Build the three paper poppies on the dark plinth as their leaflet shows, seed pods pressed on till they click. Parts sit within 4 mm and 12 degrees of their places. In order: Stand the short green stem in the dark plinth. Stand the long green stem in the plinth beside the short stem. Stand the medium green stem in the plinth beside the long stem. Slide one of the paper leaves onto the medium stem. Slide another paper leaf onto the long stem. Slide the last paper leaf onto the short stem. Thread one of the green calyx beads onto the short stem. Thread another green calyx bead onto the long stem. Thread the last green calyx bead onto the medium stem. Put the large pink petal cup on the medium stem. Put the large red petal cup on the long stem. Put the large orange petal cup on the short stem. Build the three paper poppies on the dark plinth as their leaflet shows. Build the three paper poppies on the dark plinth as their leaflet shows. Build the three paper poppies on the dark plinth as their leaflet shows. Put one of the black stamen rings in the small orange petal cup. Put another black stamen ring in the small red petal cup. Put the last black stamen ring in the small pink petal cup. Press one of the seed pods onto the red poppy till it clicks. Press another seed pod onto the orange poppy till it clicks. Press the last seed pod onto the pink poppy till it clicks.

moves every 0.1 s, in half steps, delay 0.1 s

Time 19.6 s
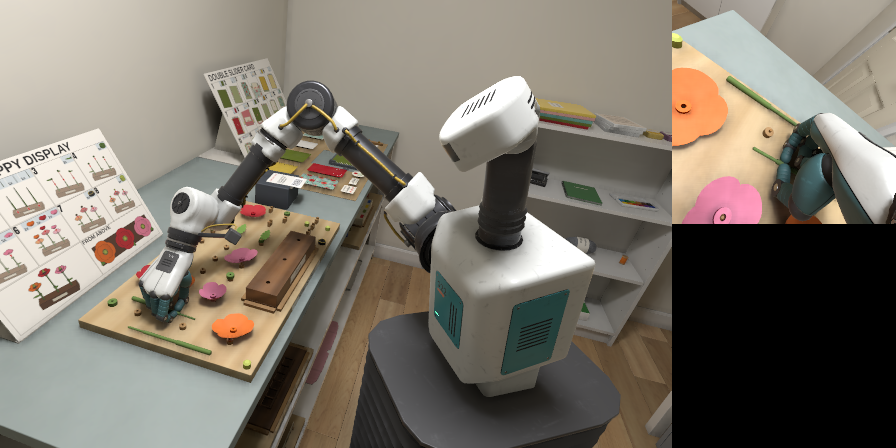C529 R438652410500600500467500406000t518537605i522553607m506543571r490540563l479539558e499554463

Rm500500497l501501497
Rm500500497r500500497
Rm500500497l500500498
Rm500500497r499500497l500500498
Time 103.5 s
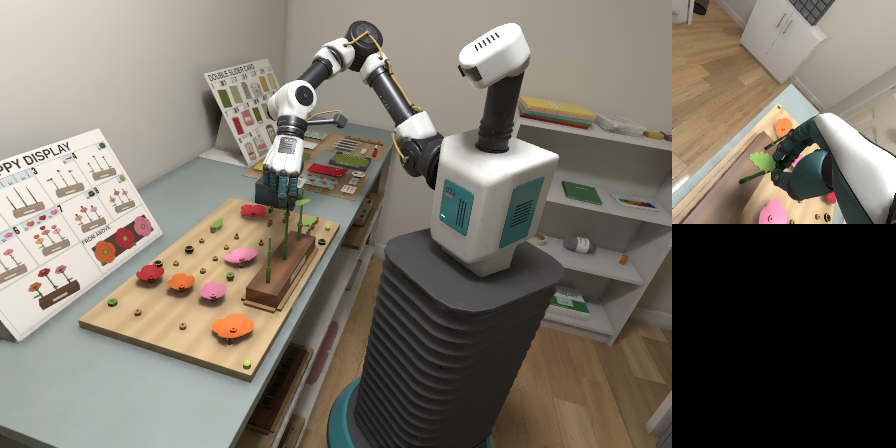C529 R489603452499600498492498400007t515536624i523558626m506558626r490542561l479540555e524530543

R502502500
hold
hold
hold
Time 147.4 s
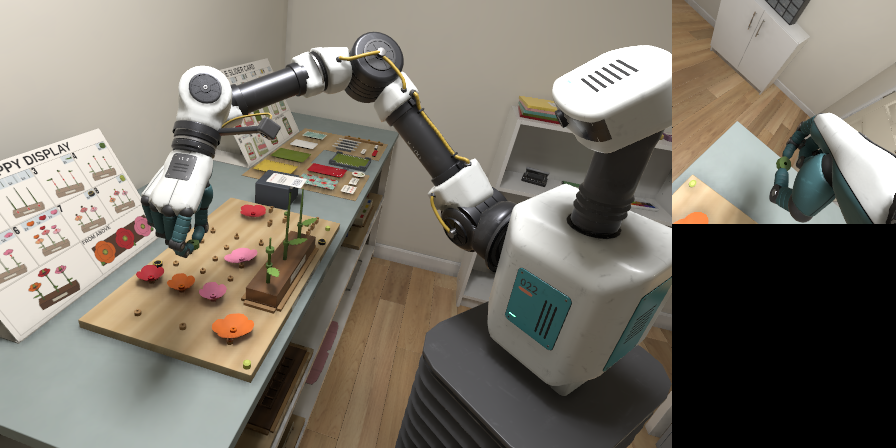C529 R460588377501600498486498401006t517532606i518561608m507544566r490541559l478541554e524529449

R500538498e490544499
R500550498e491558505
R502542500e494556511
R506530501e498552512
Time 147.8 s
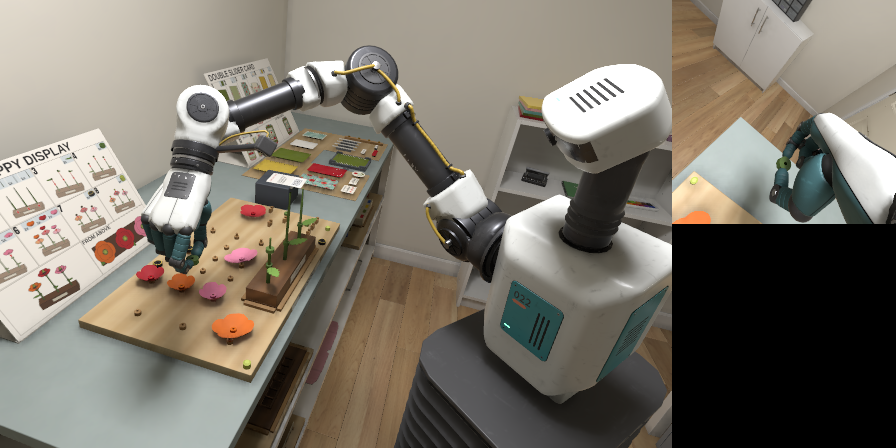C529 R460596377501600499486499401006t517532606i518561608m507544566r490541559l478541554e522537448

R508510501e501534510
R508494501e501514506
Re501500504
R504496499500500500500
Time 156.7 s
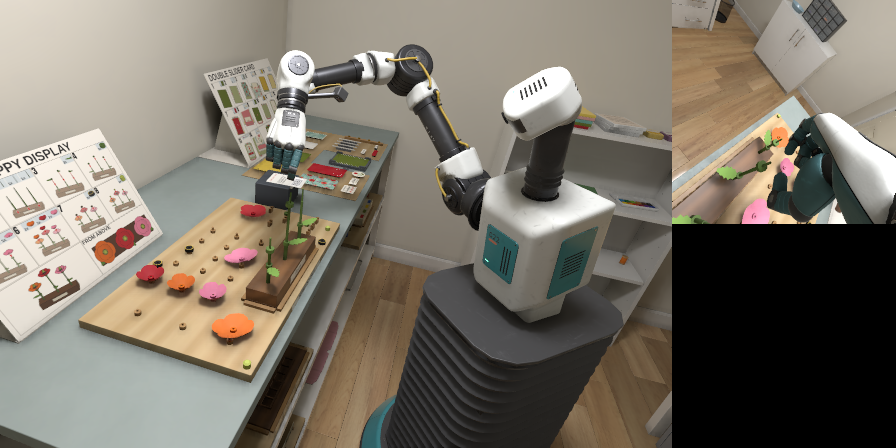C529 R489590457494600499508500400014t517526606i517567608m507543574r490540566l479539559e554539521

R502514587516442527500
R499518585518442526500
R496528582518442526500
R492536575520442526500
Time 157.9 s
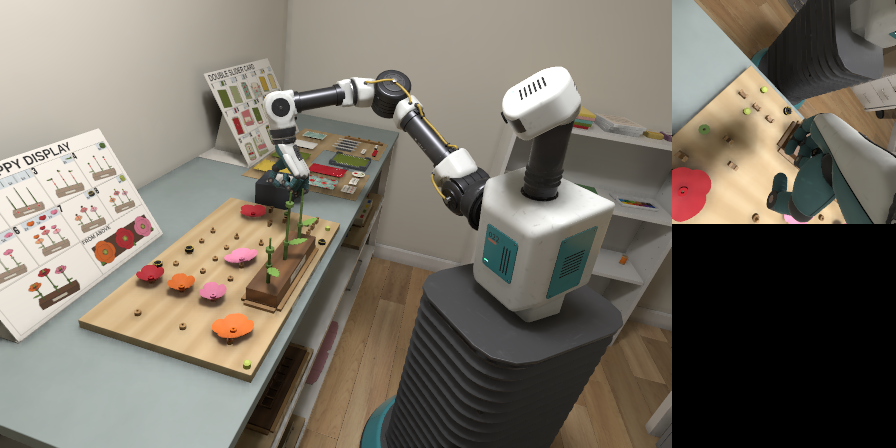C529 R482622501463593495592536483014t517526606i517567608m507543574r490540566l479539559e547557532

R510560580517444470500
R508558574519444470500
R506552559517450472500
R506544542514456475500
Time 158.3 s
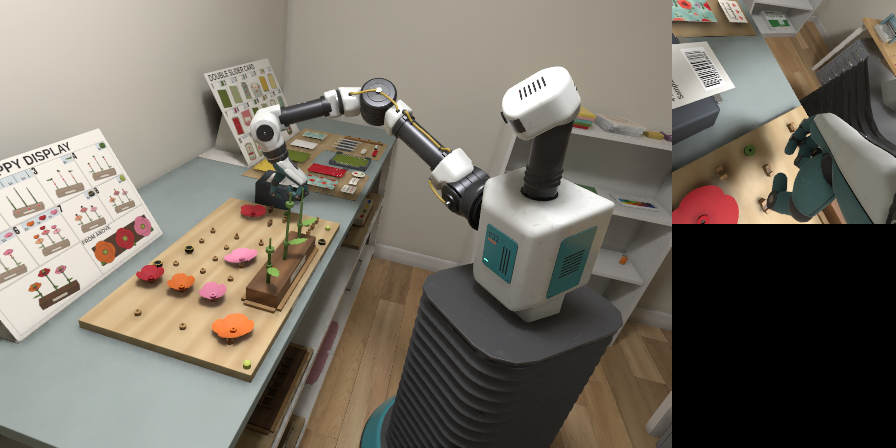C529 R483636517485599494595516525014t517526606i517567608m507543574r490540566l479539559e539562527

R505536526510470483500
R503528512506484490500
R503514503503492497500
R502502499502498499500
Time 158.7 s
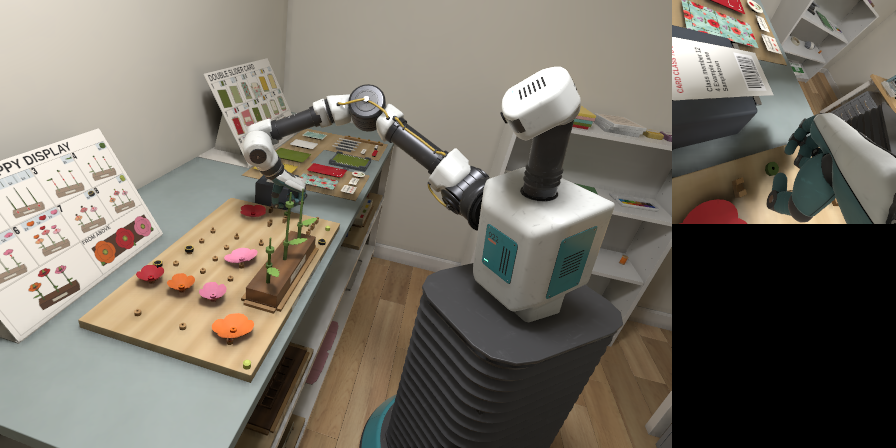C529 R484645524500600499588501547014t517526606i517567608m507543574r490540566l479539559e533565522

hold
hold
R502512499
R502528501
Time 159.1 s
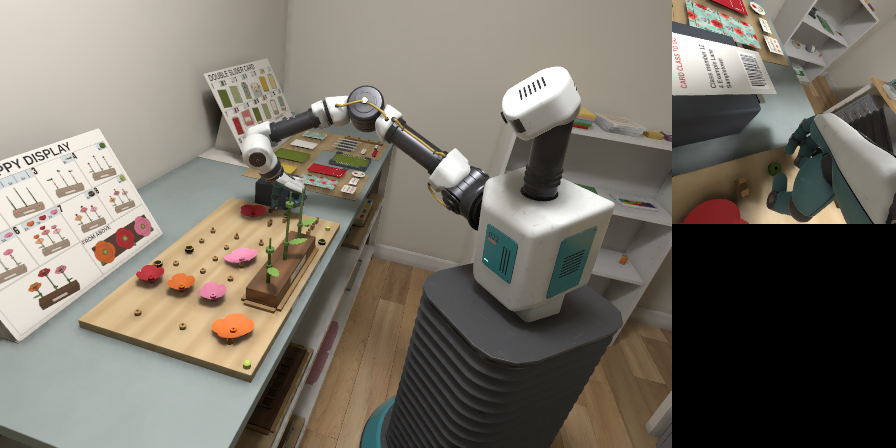C529 R484646524500600500588500548014t517526606i517567608m507543574r490540566l479539559e532565521

R502528501
R502518499
hold
hold
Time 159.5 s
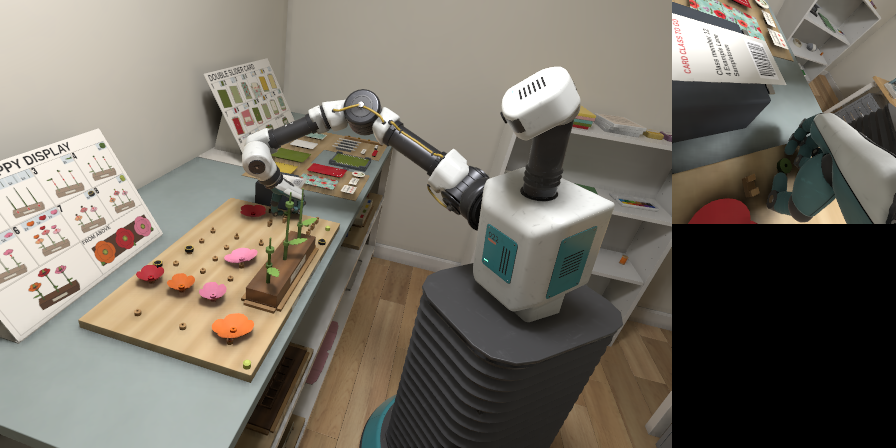C529 R484652524500600500588500548014t517526606i517567607m507543574r490540566l479539559e531567521

Rt500505500i500496500
hold
Ri500496501
Ri500496501
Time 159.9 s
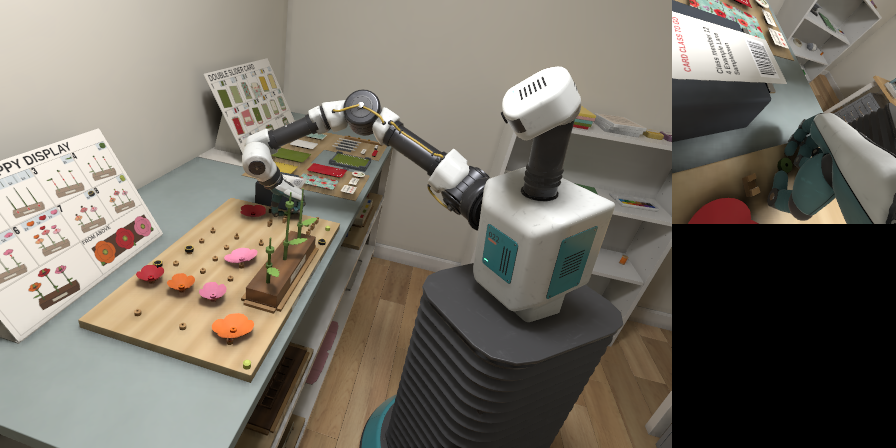C529 R484652524500600500588500548009t517529606i518565607m507543574r490540566l479539559e531567521

Rt500501500i500496500
Rt500502500i500496500
Rt500499500i500499500
Rt500501499i500498499m500500499r500500499l500501499
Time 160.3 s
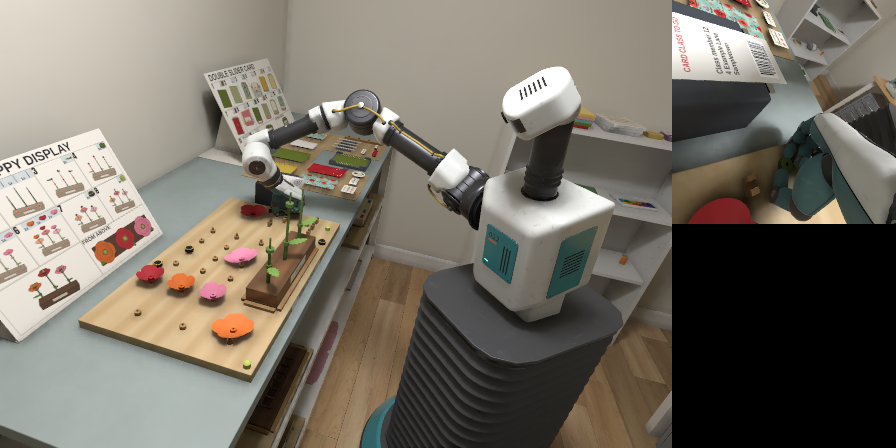C529 R484652524500600500588500548006t517531606i518561607m507543574r490540566l479539559e531567521

Rm500500497r500500497l500500498
Rt500503499i500497499l501500497
Rm500500497r500500497l501500497
Rm500500497r500500497
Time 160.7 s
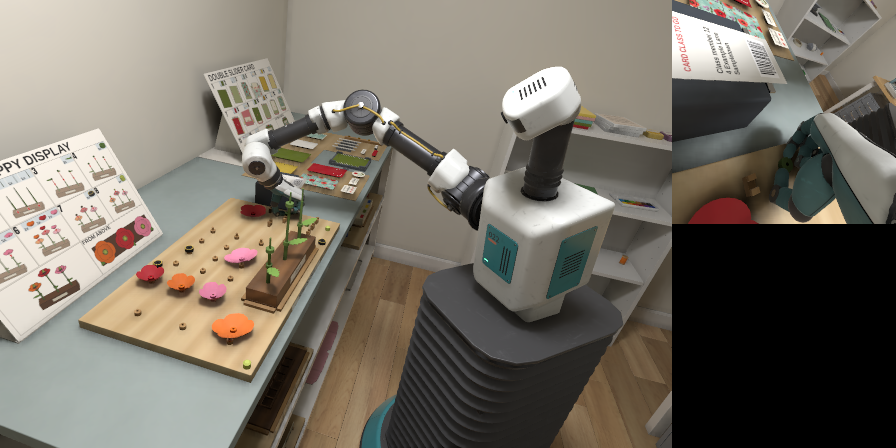C529 R484652524500600500588500548005t517532606i518561607m507543572r490540563l479539557e531567521

Rm500500497l500501498
Rm500500497r500501498
Rm500501498l500501499
R504496499
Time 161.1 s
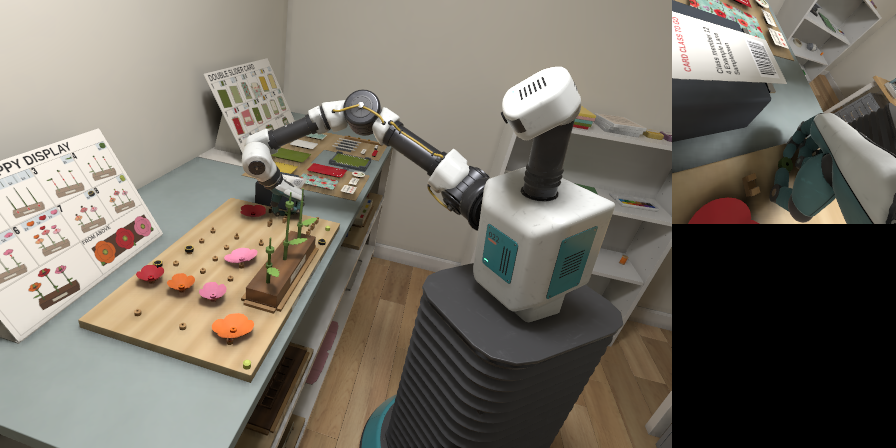C529 R484652524500600500588500548005t517532606i518561607m507543568r490540561l479540555e531567521

hold
hold
R504474499
R503452497499504502500
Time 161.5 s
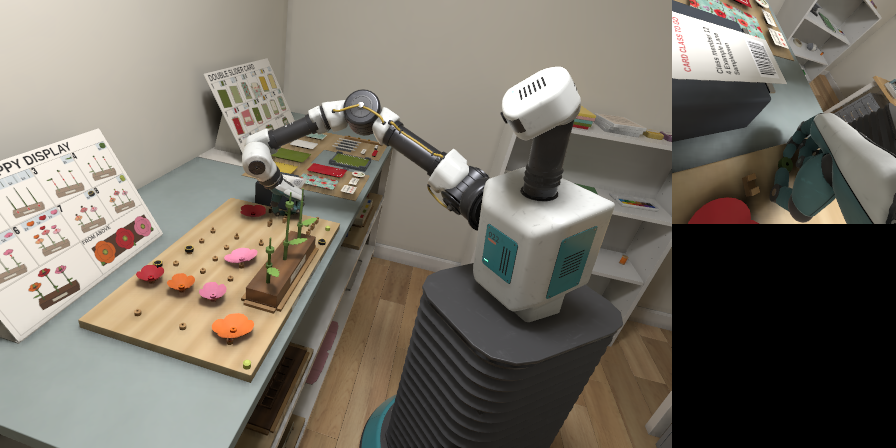C529 R484652524500600500588500548005t517532606i518561607m507544567r490541560l479541554e531567521

R503446487494516510500
R503450474490530517500
R500446456488544524500
R498440440485552529500
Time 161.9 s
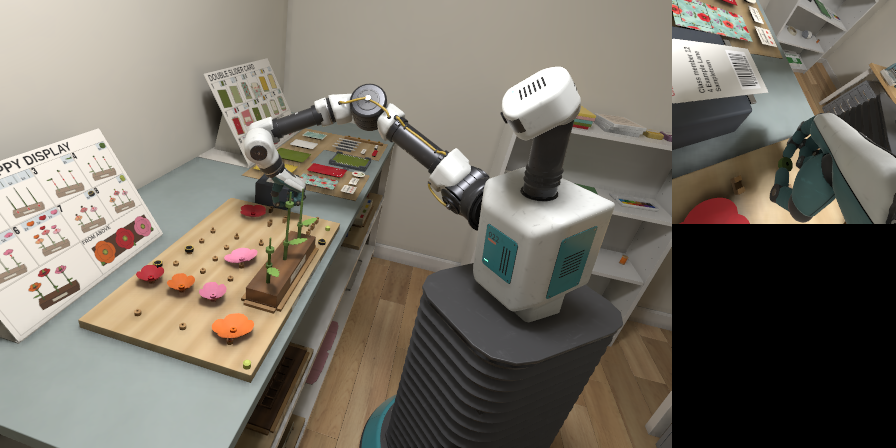C529 R484643522493600497592507538005t517532606i518561608m507544567r490541560l479541554e535564524

R498432428483556530500
R501430421483556528500
R502428418482558526500
R504424418482560524500
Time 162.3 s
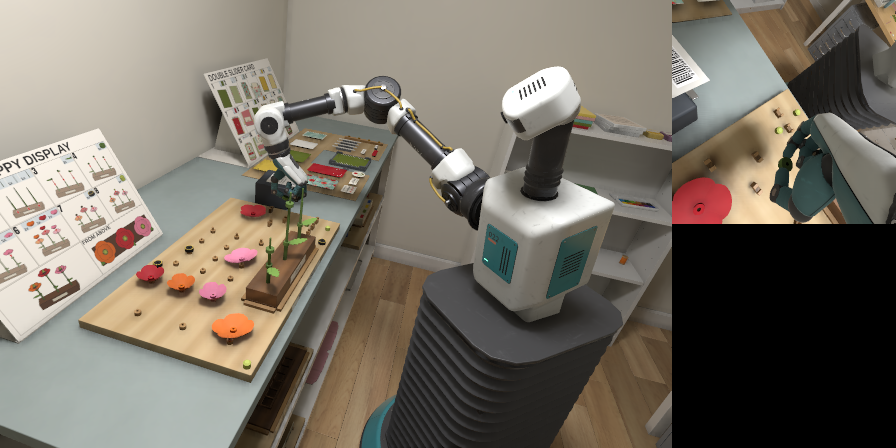C529 R482630508471596493596529499005t517532606i518561608m507544567r490541560l479541554e543559531

R512416424484560517500
R522412431484560509500
R531408441484562496500
R537408448485560483500
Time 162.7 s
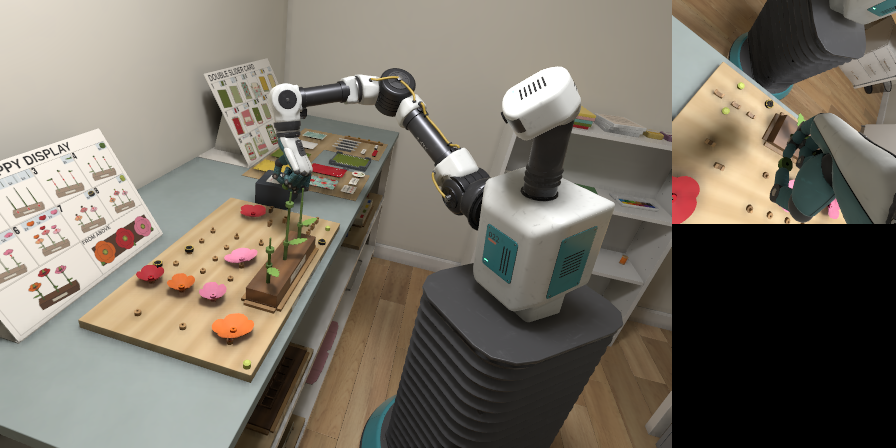C529 R484613492458591499582537456005t517532606i518561608m507544567r490541560l479541554e551554534

R537428446486554471500
R533452441485548461500
R526478445488542456500
R518494453491534459500
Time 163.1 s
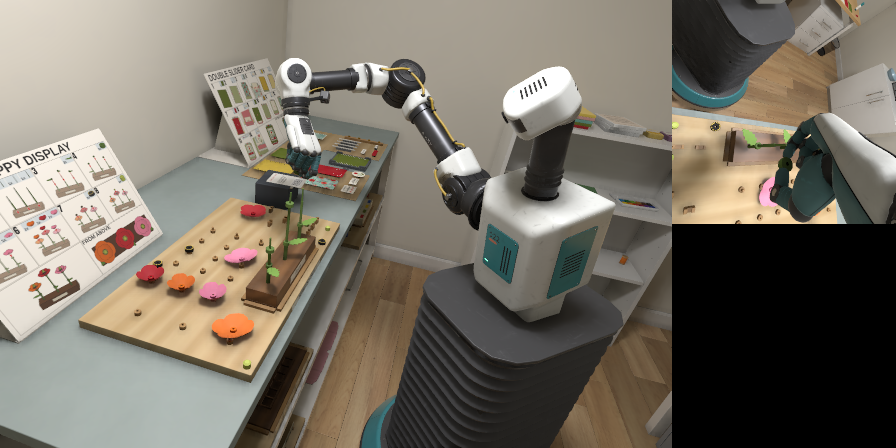C529 R491599481476597503563518424005t517532606i518561608m507544567r490541560l479541554e554548530

R510504470494524471500
R506508484495516483500
R505506495
R504502499498502499500
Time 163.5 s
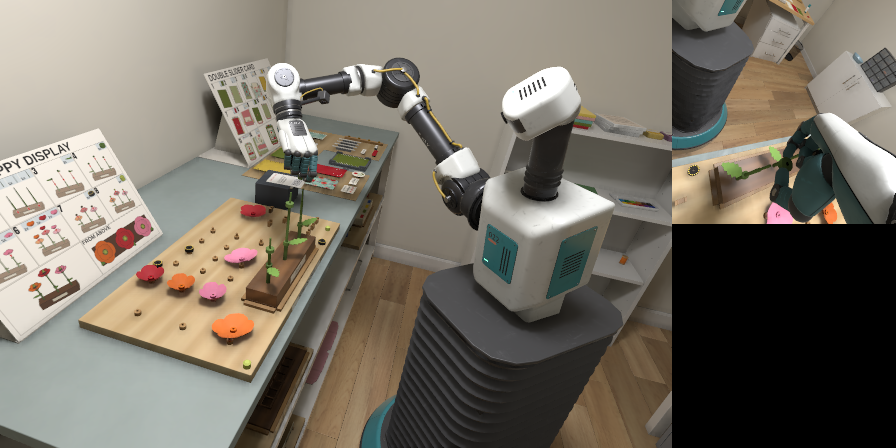C529 R494599474499600501549501413005t517532606i518561608m507544567r490541560l479541554e550548527

hold
hold
R508512500494500500500
R513524503488500501500
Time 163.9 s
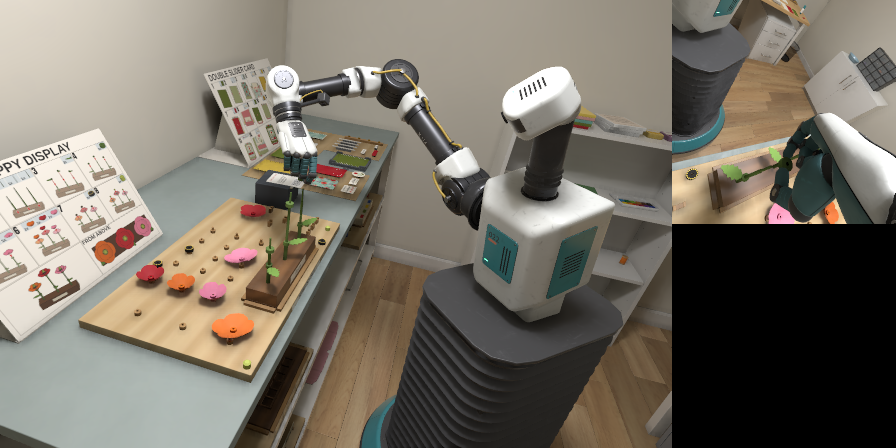C529 R494600474500600500548500412005t517532606i518561608m507544567r490541560l479541554e550549527

R512524505
R505514503
R503508497500500500500
R503506497
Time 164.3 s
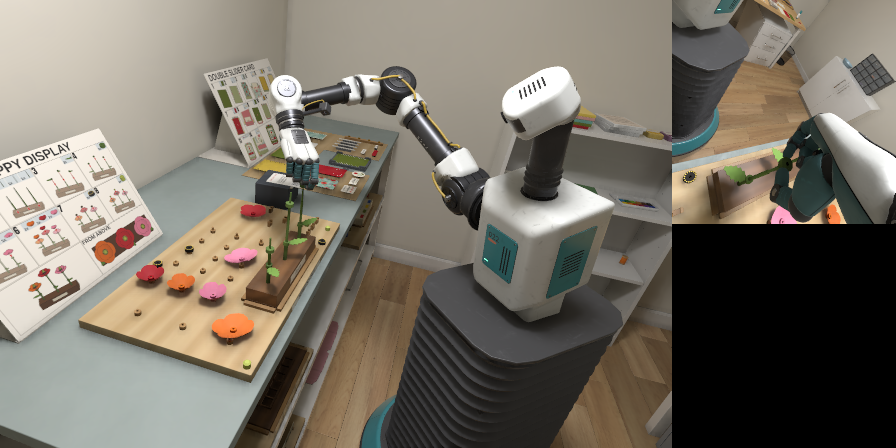C529 R496605475499600494548495412005t517532606i518561608m507544567r490541560l479541554e550554532

R504504499
R502502499
R502500499
hold
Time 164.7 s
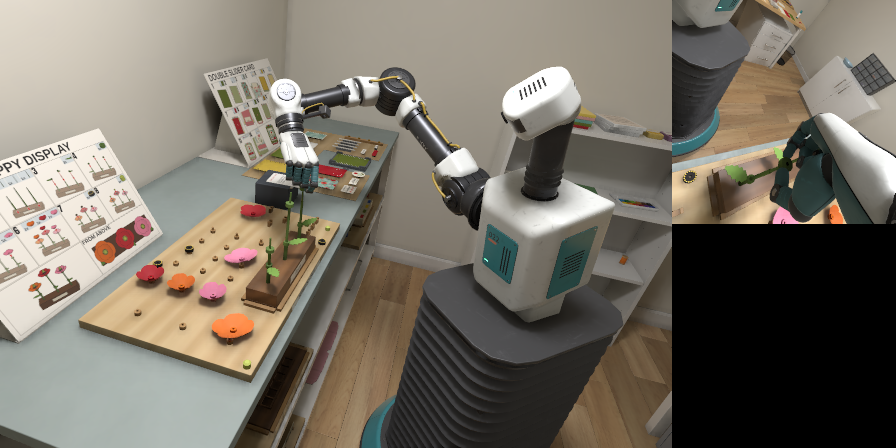C529 R496607475500600494548495412005t517532606i518561608m507544567r490541560l479541554e550554533

hold
R504510499
R504524499
R504532499
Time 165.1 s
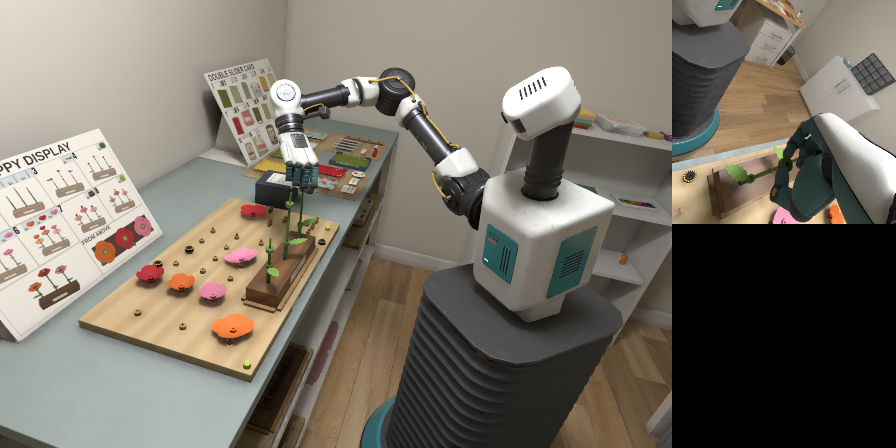C529 R496608475500600494548495412005t517532606i518561608m507544567r490541560l479541554e550555533

R504528499
R502516499
hold
hold
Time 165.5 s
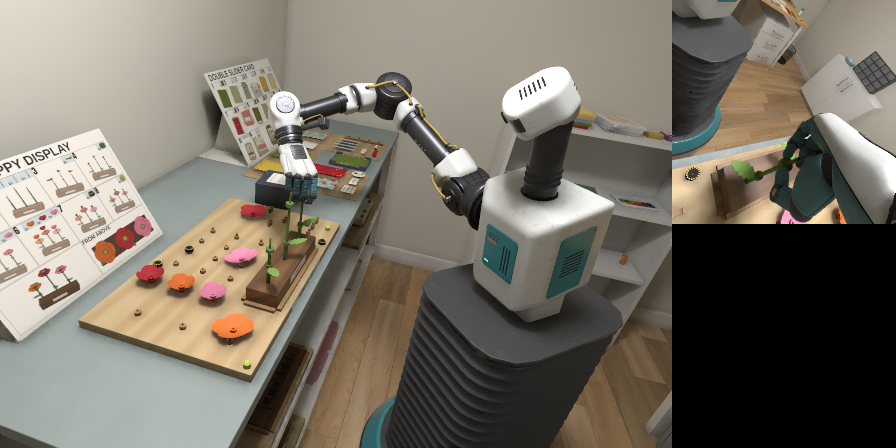C529 R496614475500600494548495412005t517532606i518561608m507544567r490541560l479541554e549558534

hold
Rt500501500r500501499
Rt500501500i500499500r500500499
Rt500499500i500501500r500499500
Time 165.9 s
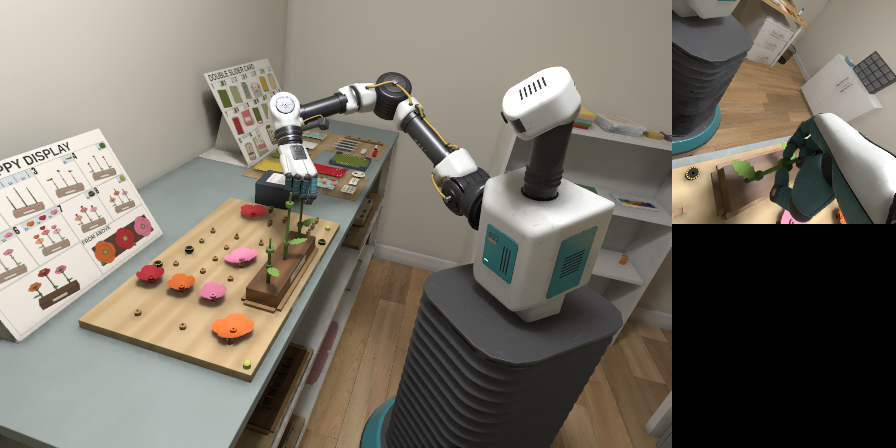C529 R496614475500600494548495412005t517532606i518561608m507544567r490541560l479541554e549558534

Rt500497500i500503500r500500501
Rt500495501i500504499
Rt500496500
Rt500498500i500503500m500499503r500500502l500500502
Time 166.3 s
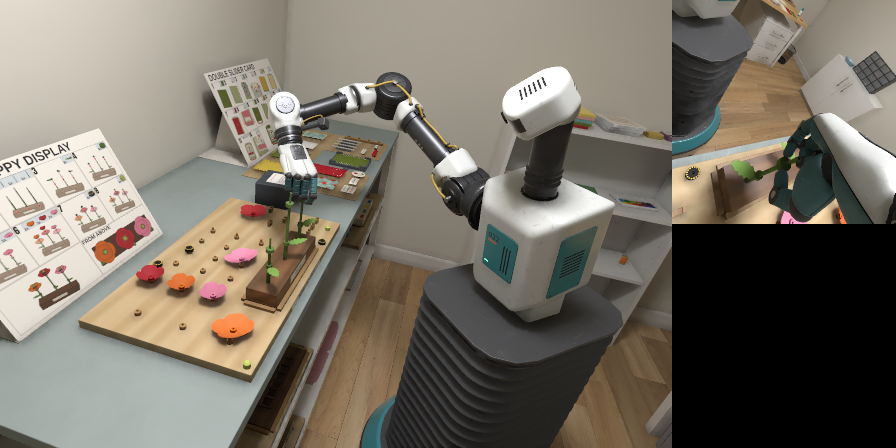C529 R496614475500600494548495412010t517529606i518564608m507544567r491541560l479541554e549558534

Rm500499505l500500503
Rm500500505r499500502
Rm499500504r499500502
Rl500500502
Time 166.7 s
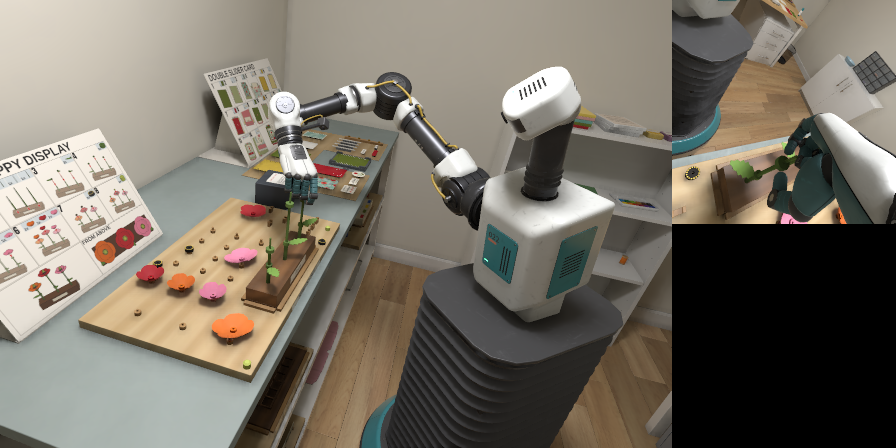C529 R496614475500600494548495412013t518527606i518567607m507543571r490541562l479540557e549558534

R504492499m500500502r500500502
R504482499r500500502l500499501
R503456497l500499501
R501434498r500499501
